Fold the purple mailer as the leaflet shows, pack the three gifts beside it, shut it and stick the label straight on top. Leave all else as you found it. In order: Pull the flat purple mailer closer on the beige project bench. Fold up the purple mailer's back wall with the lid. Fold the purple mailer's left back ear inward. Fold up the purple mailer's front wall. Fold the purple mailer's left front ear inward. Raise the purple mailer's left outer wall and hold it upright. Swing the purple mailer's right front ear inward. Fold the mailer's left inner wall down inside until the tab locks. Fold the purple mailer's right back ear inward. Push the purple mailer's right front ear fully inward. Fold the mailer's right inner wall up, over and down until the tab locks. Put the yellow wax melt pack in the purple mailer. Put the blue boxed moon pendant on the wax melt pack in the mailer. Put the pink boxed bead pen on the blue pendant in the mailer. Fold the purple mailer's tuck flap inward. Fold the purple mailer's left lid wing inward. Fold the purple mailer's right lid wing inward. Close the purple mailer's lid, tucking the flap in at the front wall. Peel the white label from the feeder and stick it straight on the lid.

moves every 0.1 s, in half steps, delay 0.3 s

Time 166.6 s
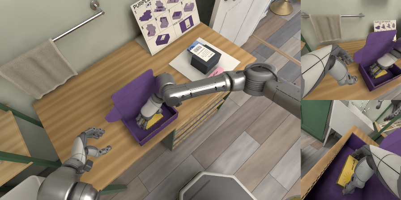C563 R478702322500600500419501441104t509489632i525609635m507609635r489610632e584642335 L435657288548582531555500416049t513482634i525417635m507416635r489415632e425625161

Rt496510501
R504500501t496510501m500494501
Rt496509501
Rt496509501
Rt496509501
Rt496509501
Rt497507501i500492502m500496500r500497501
Rt499502500i500497500m500498500r500499500
Rt500499500i500501500m500501500r500501500
hold
R504498498i500501500m500501500r500501500
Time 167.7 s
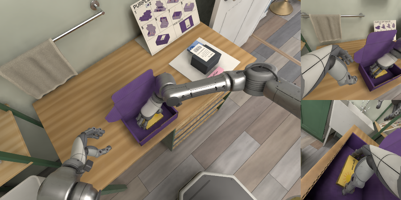C563 R478702323500600501419501441104t509488632i525610635m507610636r489610632e584642335 L435657288548582531555500416049t513482634i525417635m507416635r489415632e425625161

Rt500500501m500501500r500501500
Rt500499500i500502499m500503499r500503499
Rt499495498i500506497m500507497r500506497
R503498500t500496497i500507496r500506497
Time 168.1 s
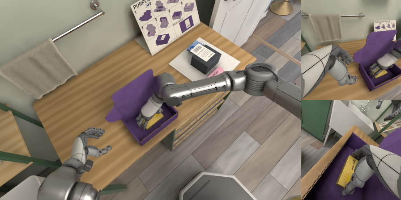C563 R479702322500600501419501441104t508485631i525612635m507611636r489612631e584642335 L435657288548582531555500416049t513482634i525417635m507416635r489415632e425625161

Rt500499498i500504498
Rt500502500
hold
R503492500
